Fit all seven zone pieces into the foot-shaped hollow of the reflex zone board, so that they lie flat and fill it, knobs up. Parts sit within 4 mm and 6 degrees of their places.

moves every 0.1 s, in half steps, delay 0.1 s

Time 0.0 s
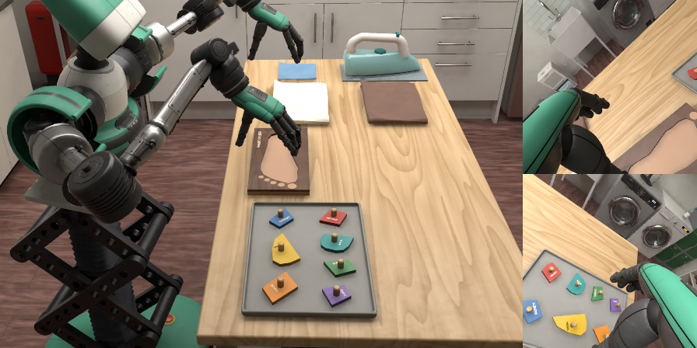C533 R505657522500600500598500482096t515488623i521606624m504606625r487607622l472604602e437640460 L511645611500600500402500518096t515512623i521394624m504394625r487393622l472396602e460638686

hold
B500497498
B501488494
B503474487
B504461481
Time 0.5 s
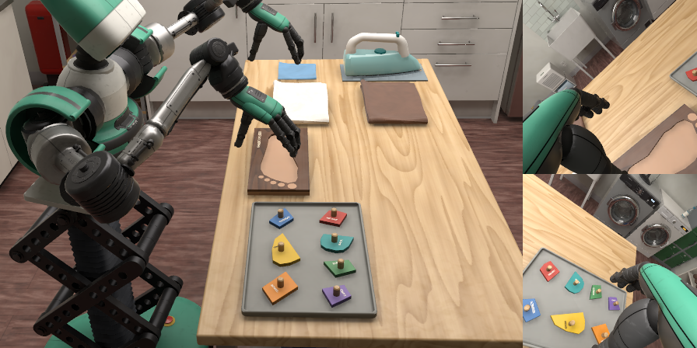C533 R505657520500600499598500481096t515488623i521606624m504606625r487607622l472604602e437640458 L511645609500600499402500519096t515512623i521394624m504394625r487393622l472396602e461638684

B504451475
B504444471
B505438468
B505436467
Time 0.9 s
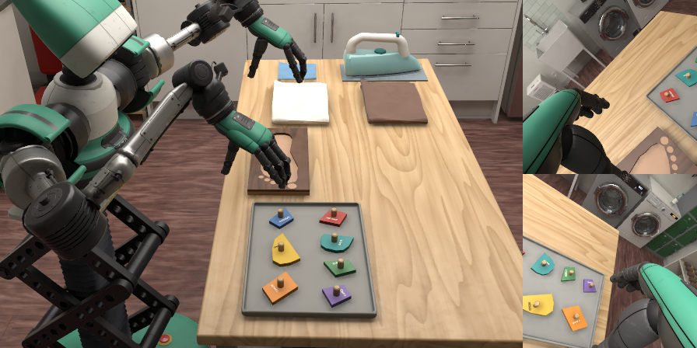C533 R498658490500600500596500474096t515488623i521606624m504606625r487607622l472604602e427640437 L511645578500600500403500526096t515512623i521394624m504394625r487393622l472396602e465638661

B505437467
B504441469
B504447473
B504456478
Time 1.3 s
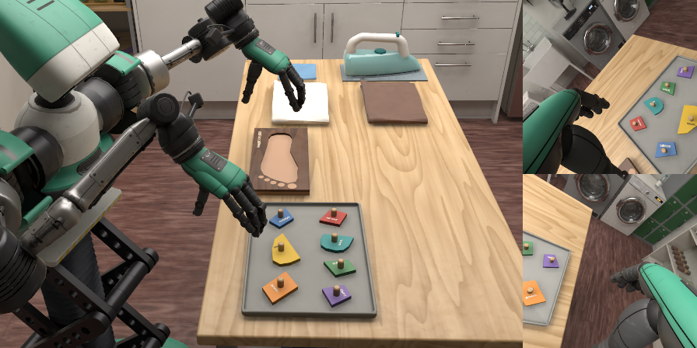C533 R487658456500600500594500465096t515488623i521606624m504606625r487607622l472604602e411640410 L508645543500600500406500534096t515512623i521394624m504394625r487393622l472396602e470638629

B503468483
B502481490
hold
hold
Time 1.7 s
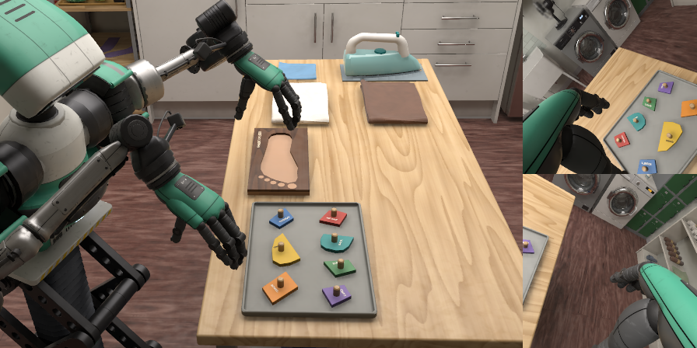C533 R481658441500600500592500461096t515488623i521606624m504606625r487607622l472604602e401641396 L505645526500600500408500538096t515512623i521394624m504394625r487393622l472396602e471638611

hold
hold
hold
R498500496
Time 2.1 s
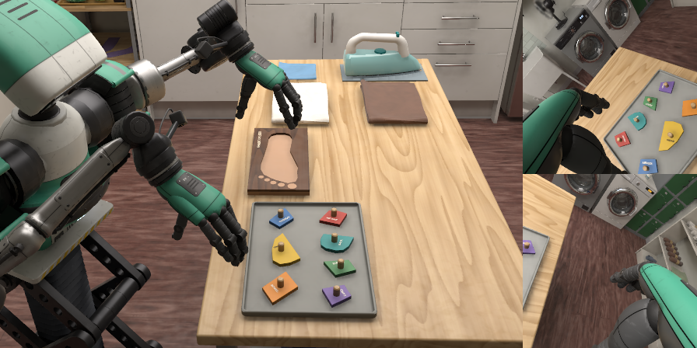C533 R481657442500600500592500461096t515488623i521606624m504606625r487607622l472604602e402640395 L505645528500600499408500538096t515512623i521394624m504394625r487393622l472396602e471638611

Lr500501500
Li501500500m501500500r500518501l500505503
Li502500500r500547490l503533506
Li502500500m502500500r502561461l507560489
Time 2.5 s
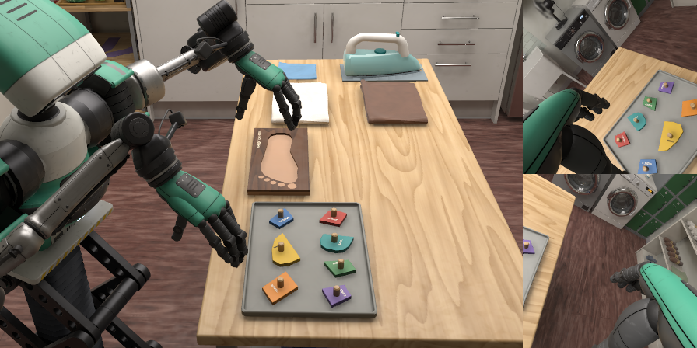C533 R481657442500600500592500461096t515488623i521606624m504606625r487607622l472604602e402640395 L505645528500600500408500538096t515512623i522395624m505394625r487406623l472400605e471638611

L499498499r503542450l507555459
Lr502516460l502527455
Ll500503473
Ll500499490
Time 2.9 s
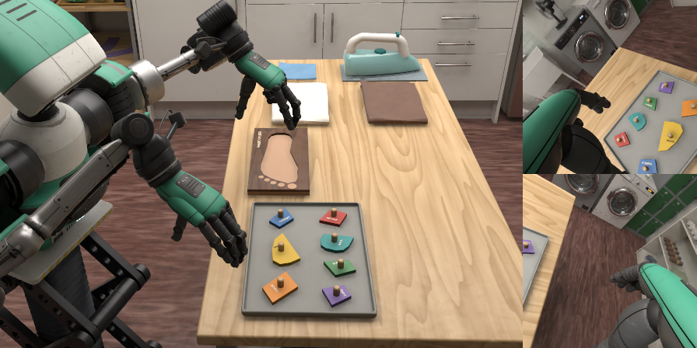C533 R481657442500600500592500461096t515488623i521606624m504606625r487607622l472604602e402640395 L505645528500600500408500538096t515512623i523394624m506394625r490460570l478462565e471638611

Lt500498501i500505501m500502500r500500497l501500496
L500506500t500493501i500511501m500508500
R497498497 L500514497500498500500t500489501i501514501m500512500
R494498495 L501528493500496500500t500487501i501512500m500512500
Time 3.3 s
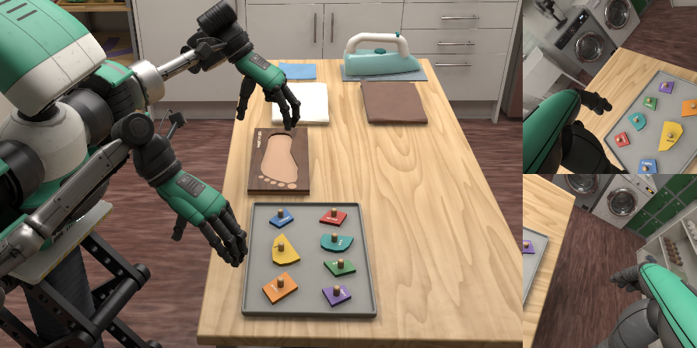C533 R481657442500600500592500461096t515488623i521606624m504606625r487607622l472604602e402640395 L505646528500600500407500538091t515507624i523404626m506399625r490460566l479461560e471638611

R493496493 L504540490500494500500t500488500i500511500m500512500
R491496492 L505554486500492500500t500488500i500511500m500512500
R490496491 L506562484500490500500t500488500i500511500m500512500
R488496489 L506568484500490500500t500488500i500512500m500512500
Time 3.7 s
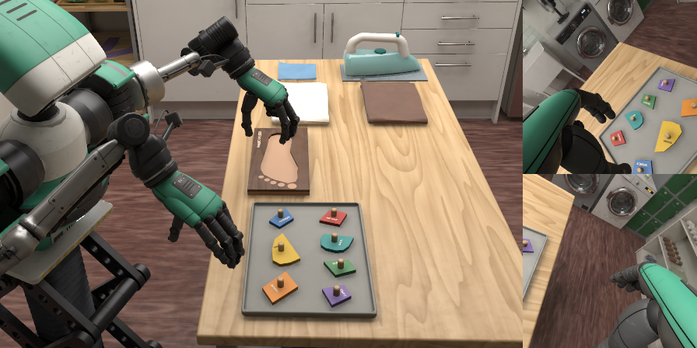C533 R479657441500600500592500461096t515488623i521606624m504606625r487607622l472604602e400641395 L506655525500600500406500534059t515491624i524419626m506416625r490460566l479461560e471640611

R488496487 L506568484500492500500t500490500i500505500m500511500
R488496489 L506568484500492500500t500492500i500504500m500505500
R488496489 L505566483500490500500t500498500m500504500
R488494489 L505566483500490500500t500501500m500501500
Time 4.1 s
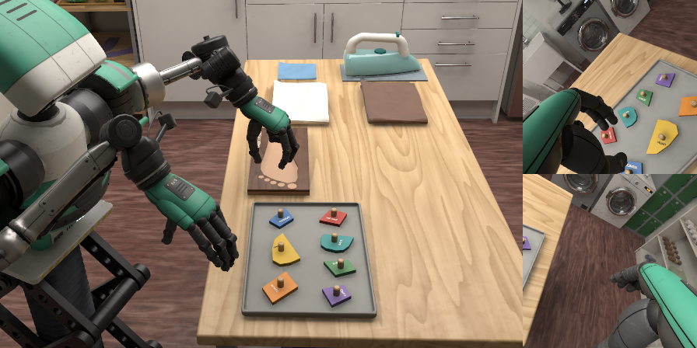C533 R477656438500600500592500461096t515488623i521606624m504606625r487607622l472604602e397641394 L508669522500600500404500528037t515479625i524427626m506427625r490460566l479461560e472644611

R489494488 L506566484499490499500t500494499i499505499m500505499l500500499e507514493
R489494488 L506566484499490499500t500498500i500501500m500501500l500499500e507510493
R489496488 L506566484500490500500i500499500l500500501e510512485
R488496489 L505566483500492500500l500500501e513520479
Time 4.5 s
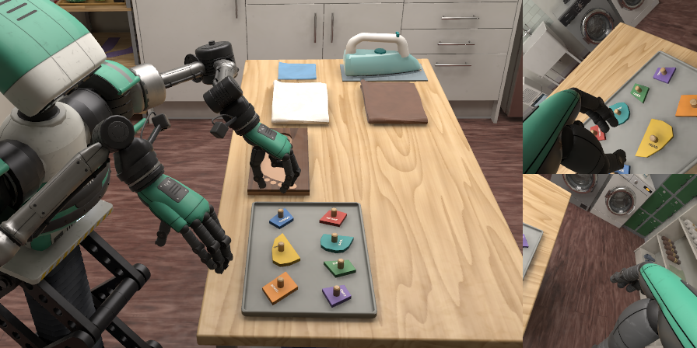C533 R475655436500600500592500461096t515488623i521606624m504606625r487607622l472604602e394641393 L509682519500600500402500521032t515477624i523430625m506430625r490460566l479461559e474647609

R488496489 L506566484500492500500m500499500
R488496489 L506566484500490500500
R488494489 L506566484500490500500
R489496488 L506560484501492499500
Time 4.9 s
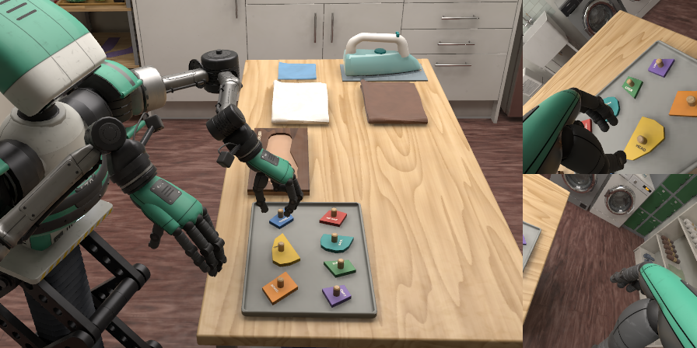C533 R473654434500600500592500461096t515488623i521606624m504606625r487607622l472604602e391641392 L510695515499600500401499514034t515478625i524429625m506429625r490460566l478461560e477652605

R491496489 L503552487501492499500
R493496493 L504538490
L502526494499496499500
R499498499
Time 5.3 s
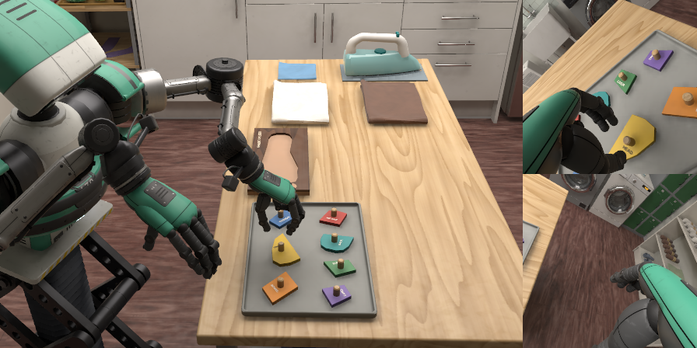C533 R471654432500600500592500461096t515488623i521606624m504606625r487607622l472604602e389641391 L511705513500600501400500510034t515478625i524428625m506429625r490460566l478461560e479656601

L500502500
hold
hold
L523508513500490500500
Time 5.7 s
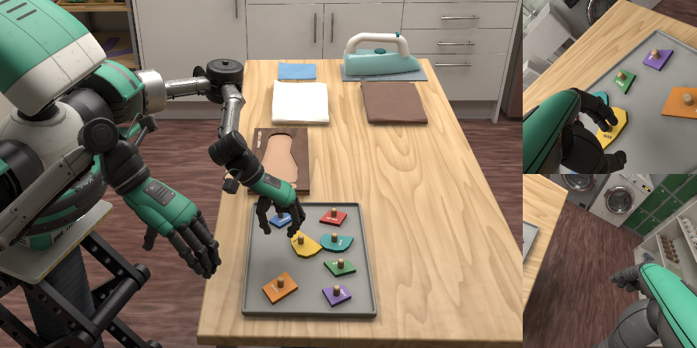C533 R471654432500600500592500461096t515488623i521606624m504606625r487607622l472604602e389641391 L511706513500600500400500509034t515478625i524428625m506429625r490460566l478461560e479657601

L550516525500480500500
L566522531500476500500e500500500
L563520529500476500500
L541512520500484500500
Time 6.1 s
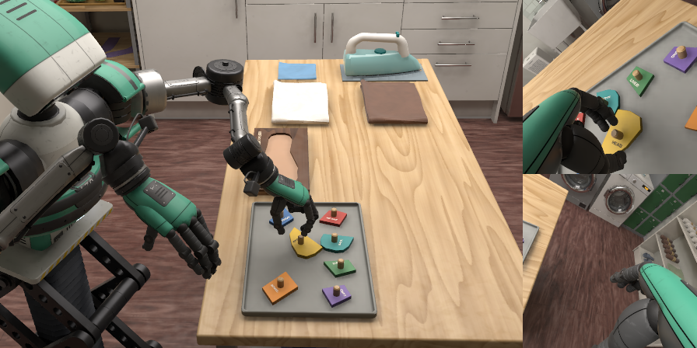C533 R471654432500600500592500461096t515488623i521606624m504606625r487607622l472604602e389641391 L521710517500600500400500497034t515478625i524428625m506429625r490460566l478461560e479657601

hold
hold
hold
L500500500
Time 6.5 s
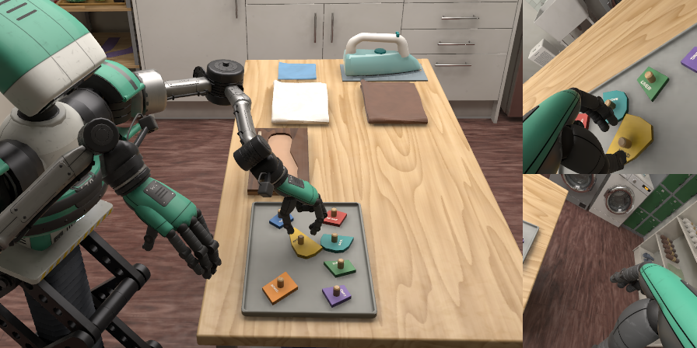C533 R471654432500600500592500461096t515488623i521606624m504606625r487607622l472604602e389641391 L524711519500600500400500492034t515478625i524428625m506429625r490460566l478461560e479657601

L500502500t500496500i500503500m500503500
L499510499t500494500i500505500m500505500
L497518497i500505500m500505500
L499526499t500495500i500505500m500505500
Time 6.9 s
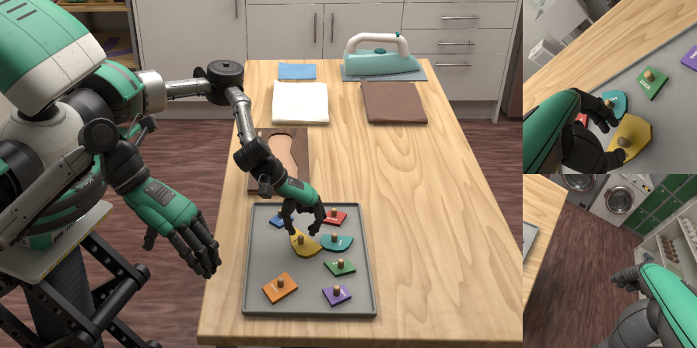C533 R471654432500600500592500461096t515488623i521606624m504606625r487607622l472604602e389641391 L524712519500600500400500492026t515473625i524432625m506432625r490460566l478461560e479657601

L499526501t500495500i500505500m500505500
L499522501i500505500m500505500
L500514500t500495500i500505500m500505500
Lt500495500i500505500m500505500
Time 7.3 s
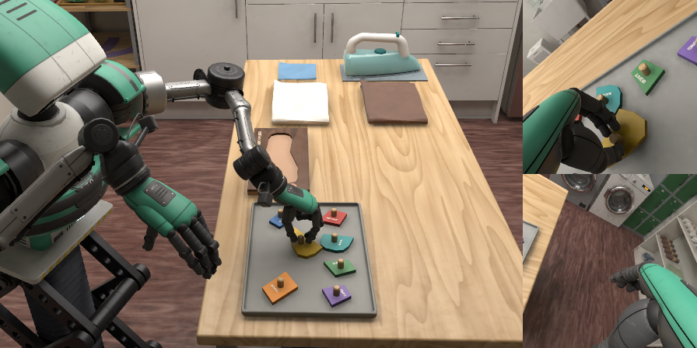C533 R471654432500600500592500461096t515488623i521606624m504606625r487607622l472604602e389641391 L524717519500600500400500492015t515468625i524438626m506439625r490460566l478461560e479659601

Lt500495500i500505500m500505500
Lt500496499i500502499m500502499l500500499
Lt500493497i499504498m500502498r500499498l501500497
Lt501492497m500502498r500500497
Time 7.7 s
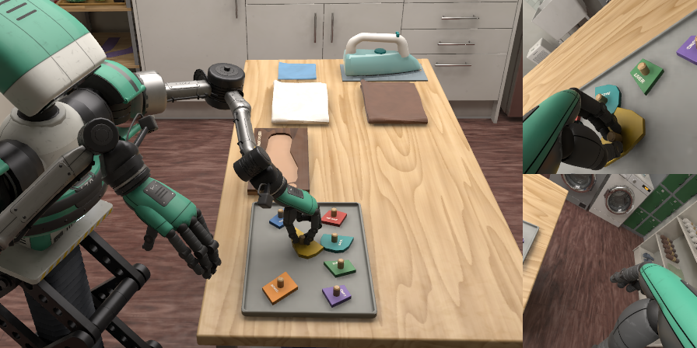C533 R471654432500600500592500461096t515488623i521606624m504606625r487607622l472604602e389641391 L524717519500600500400500492007t515465625i524442625m506443625r490460566l478461559e479660600

Lt501492498i499505499m500503499r500500497l501499497
Lr500500497l501500497
Lt501493498r500500497l500500498
Lr500500497l500500498
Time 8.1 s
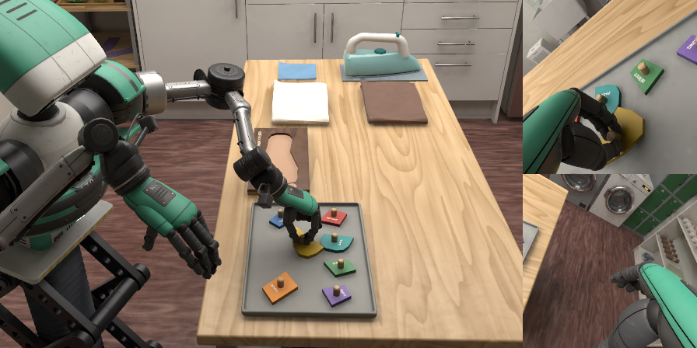C533 R471654432500600500592500461096t515488623i521606624m504606625r487607622l472604602e389641391 L524717519500600500400500492006t515463624i524442626m506443625r490460562l479460555e479660600

hold
Li499505498r500499497l500499498
L500492500
L499480501
L499466507500498500500r500499498l500499498
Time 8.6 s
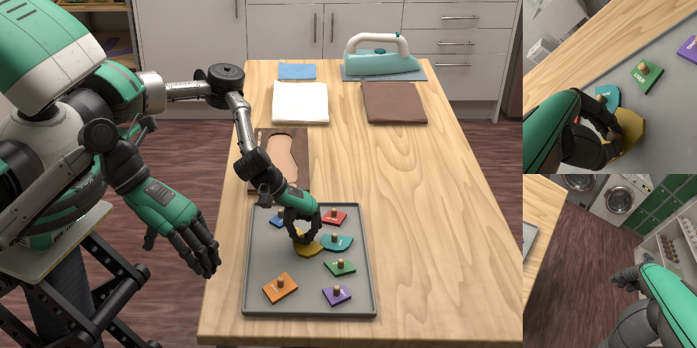C533 R471654432500600500592500461096t515488623i521606624m504606625r487607622l472604602e389641391 L524717519500600500400500492006t515464624i524442625m506444625r490459558l479460553e479660600

L496454520500494500500
L493452544500486500500
L489460573500476500500r499498499
L486472600499468501500e458478559
